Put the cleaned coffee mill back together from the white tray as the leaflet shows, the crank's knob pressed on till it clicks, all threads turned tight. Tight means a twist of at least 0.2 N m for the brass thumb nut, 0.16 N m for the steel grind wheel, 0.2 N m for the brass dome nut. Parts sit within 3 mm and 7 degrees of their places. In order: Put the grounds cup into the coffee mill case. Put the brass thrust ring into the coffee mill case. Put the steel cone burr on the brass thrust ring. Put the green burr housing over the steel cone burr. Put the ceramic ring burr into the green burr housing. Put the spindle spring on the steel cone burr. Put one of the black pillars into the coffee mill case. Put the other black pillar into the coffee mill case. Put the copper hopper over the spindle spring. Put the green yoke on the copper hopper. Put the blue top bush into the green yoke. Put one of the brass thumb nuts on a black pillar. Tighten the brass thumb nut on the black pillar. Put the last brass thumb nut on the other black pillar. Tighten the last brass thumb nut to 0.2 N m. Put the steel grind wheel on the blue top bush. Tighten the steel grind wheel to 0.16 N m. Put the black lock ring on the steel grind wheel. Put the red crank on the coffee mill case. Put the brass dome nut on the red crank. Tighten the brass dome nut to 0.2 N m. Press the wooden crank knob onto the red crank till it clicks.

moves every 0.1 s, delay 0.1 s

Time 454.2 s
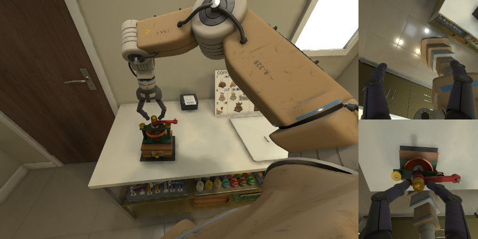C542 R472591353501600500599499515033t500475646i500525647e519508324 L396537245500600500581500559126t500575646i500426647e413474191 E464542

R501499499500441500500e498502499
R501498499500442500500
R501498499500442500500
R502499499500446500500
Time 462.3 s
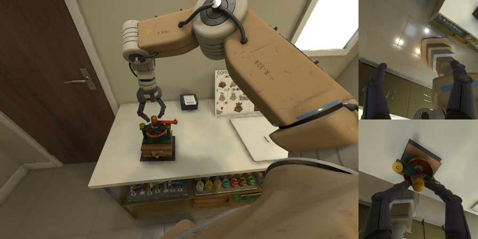C542 R472591353500600500583500556033t500475646i500525647e520508324 L396537245500600500581500559126t500575646i500426647e413474191 E464542

R501499499500440500500
R501498499500445500500
R502499498500465501500
R502499499
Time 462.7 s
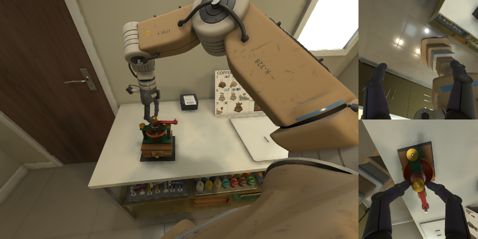C542 R472591353501600500514500599033t500475646i500525647e520506323 L396538245500600500581500559126t500575646i500426647e413474191 E464542

hold
hold
Rt500505500i500495500
hold
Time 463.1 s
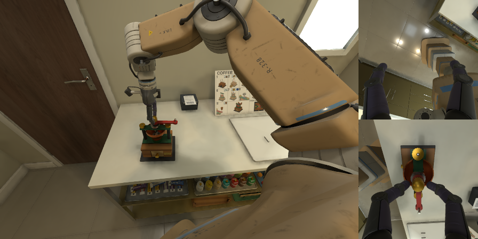C542 R472591353500600500502500600033t500475646i500525647e520505323 L396538245500600500581500559126t500575646i500426647e413474191 E464542

Rt500505500i500495500
Rt500505500i500495500
Rt500501500i500495500
Rt500504498i500494498
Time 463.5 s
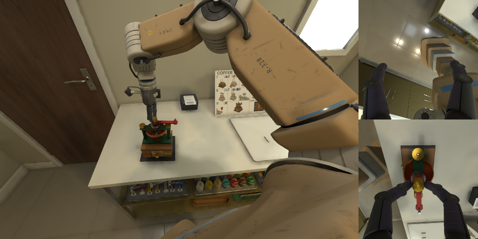C542 R472591353500600500502500600023t500480647i500520647e520505323 L396538245500600500581500559126t500575646i500426647e413474191 E464542

Rt500512495i500483493
Rt500519492i500474488
R501498499500502500500t500520492i500473487
R501498499500514500500t500520492i500473487
R502498499500530500500
R502498499500544500500t500513495i500480492
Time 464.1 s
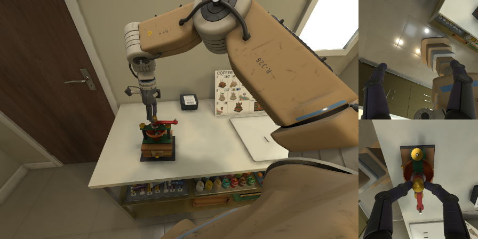C542 R472591353500600500510500600019t500482646i500518646e520505323 L396538245500600500581500559126t500575646i500426647e413474191 E464542

R501498499500553500500t500508497i500487495
R501498499500556500500t500509497i500486495
R501498499500559500500t500511496i500484494
R502499499500559500500t500513495i500480492
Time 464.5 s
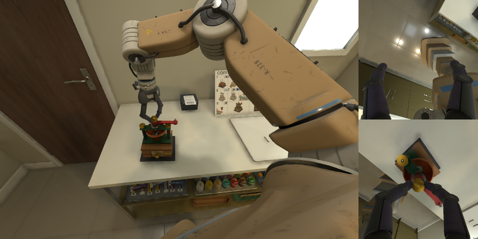C542 R472591353500600500572500569020t500482646i500519646e520509325 L396537245500600500581500559126t500575646i500426647e413474191 E464542

R501499499500558500500t500515494i500478491e496508501
R501498498500559500500t500516493i500475489e496504499
R501498498500558500500t500518492i500473487e497500498
R501498498500558500500t500518492i500471486
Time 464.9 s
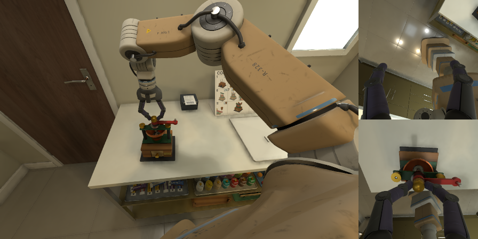C542 R472591354500600500600500492019t500482646i500519646e519512326 L396537245500600500581500559126t500575646i500426647e413474191 E464542

R501498499500558500500e498502499
R501498499500559500500e498500498
R501498499500558500500e498500498
R501498499500558500500e498501499
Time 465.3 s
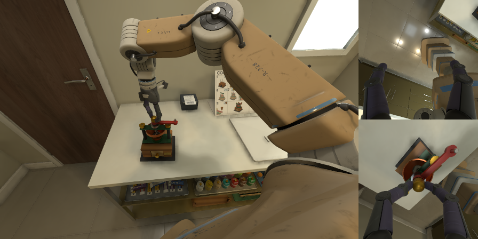C542 R472591354500600499560499420019t500483645i500518646e519511326 L396537245500600500581500559126t500575646i500426647e413474191 E464542

R501498499500558500500e498501499
R500498499501558500500
R500498499501557500500e498501499
R501498499500559500500e498500499
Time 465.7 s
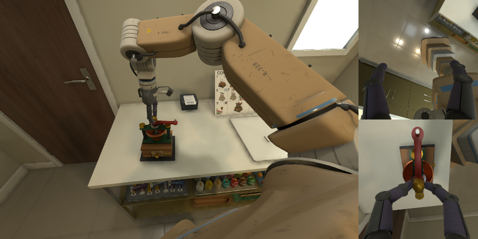C542 R472591354500600500482500402019t500483645i500518646e519512326 L396537245500600500581500559126t500575646i500426647e413474191 E464542

R501498499500558500500e498499498
R501498499500558500500e499501499
R501498499500558500500e498501499
R500498499500559500500e497502499
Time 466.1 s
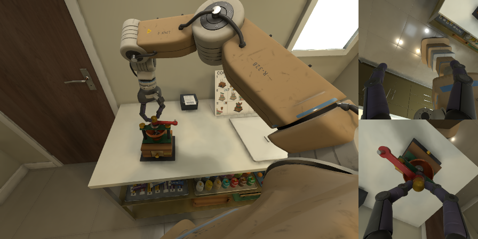C542 R472591353500600500415500447018t500483646i500518646e520511326 L396537245500600500581500559126t500575646i500426647e413474191 E464542

R500498499501559500500e498502499
R501498499501559500500e498501499
R501498499500557500500t500519492i500474487e498502499
R501498500500558500500e497500498
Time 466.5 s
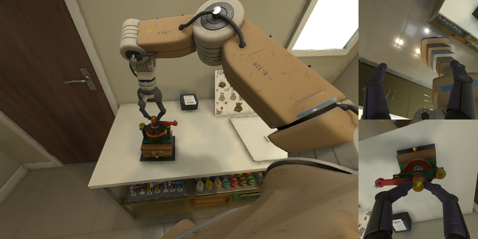C542 R472591353500600500404500529018t500482646i500517646e520512326 L396537245500600500581500559126t500575646i500426647e413474191 E464542

R501498500500558500500
R501498499501558500500e497505500
R501498499501554500500
R501498499500536500500
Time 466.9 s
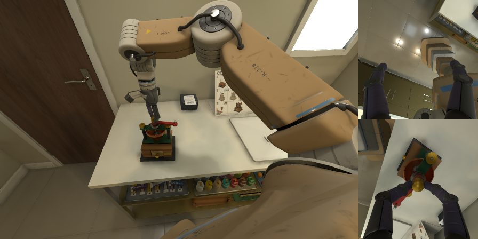C542 R472591354500600500456500590018t500482646i500517646e519513326 L396537245500600500581500559126t500575646i500426647e413474191 E464542

R501498499500513501500
hold
hold
hold
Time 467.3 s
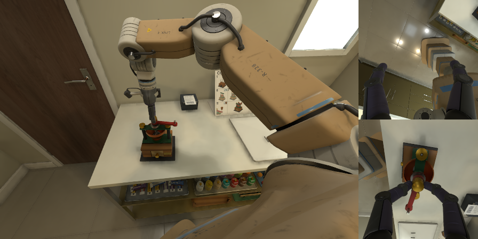C542 R472591353500600500487500599018t500482646i500517646e519514327 L396537245500600500581500559126t500575646i500426647e413474191 E464542

Rt500512496i500484494
R501498499500498500500t500502499i500497499
R501498499500490500500t500498500i500502500e497496496
R501498499500479500500t500497500i500504500
R501498499500465500500t500495500i500505500
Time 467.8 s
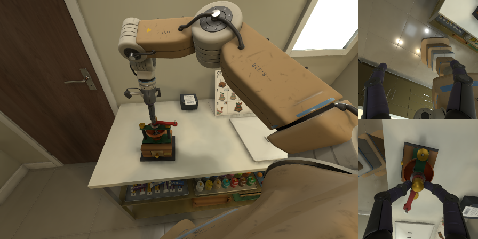C542 R472591354500600500478500598023t500479646i500519646e519513327 L396537245500600500581500559126t500575646i500426647e413474191 E464542

R502499499500454500500i500505500
R502499499500449500500t500497499
R502499499500449500500t500499500
R502499499500447500500
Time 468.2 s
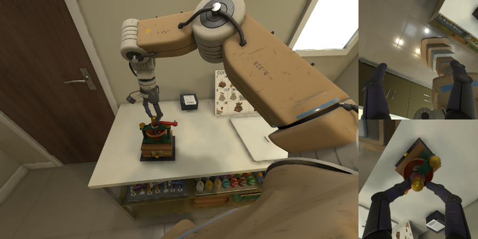C542 R472591354500600500424500564032t500475646i500524646e520510325 L396537245500600500581500559126t500575646i500426647e413474191 E464542

R502499499500448501500e499499500
R502499498500448501500
R502499499500452500500e498503500
R501499499500469500500
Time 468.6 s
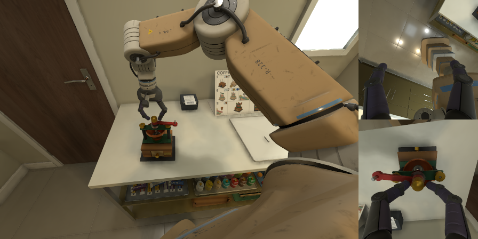C542 R472591353500600500400500495033t500475646i500524646e521508325 L396537245500600500581500559126t500575646i500426647e413474191 E464542

R501499499500488500500
hold
hold
Rt500505500i500496500
hold
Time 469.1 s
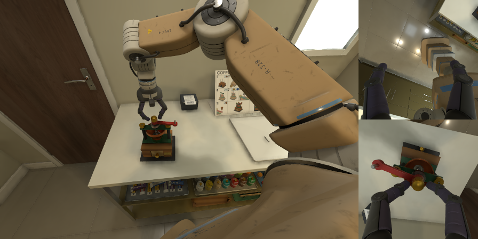C542 R472591354500600500403500477033t500475646i500524646e520508325 L396537245500600500581500559126t500575646i500426647e413474191 E464542

Rt500505500i500496500
Rt500505500i500496500
Rt500501500i500496501
Ri500496500
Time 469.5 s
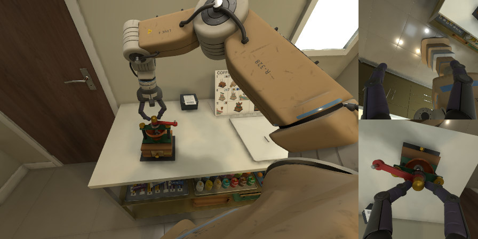C542 R472591354500600500403500477023t500480647i500520647e520508325 L396537245500600500581500559126t500575646i500426647e413474191 E464542

Rt500506498i500494498
Rt500513495i500485493
R501499499500502500500t500514495i500485494
R501499499500512500500t500510497i500489496
R501498499500523500500
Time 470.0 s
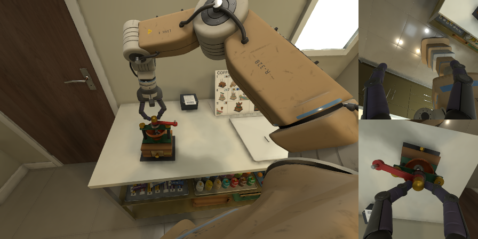C542 R472591354500600500402500478020t500481646i500518646e520508325 L396537245500600500581500559126t500575646i500426647e413474191 E464542

R501499499500535500500i500489496
R501499499500542500500t500512495i500486494
R501499499500545500500t500514495i500483493e498505501
R501498499500543500500t500516494i500480492
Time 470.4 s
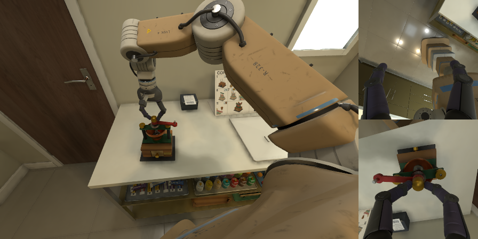C542 R472591354500600500403500523020t500481646i500518646e519511326 L396537245500600500581500559126t500575646i500426647e413474191 E464542

R501498499501528500500t500517493i500478490
Rt500519492i500475489
Rt500520491i500475488
R501498499500500501500
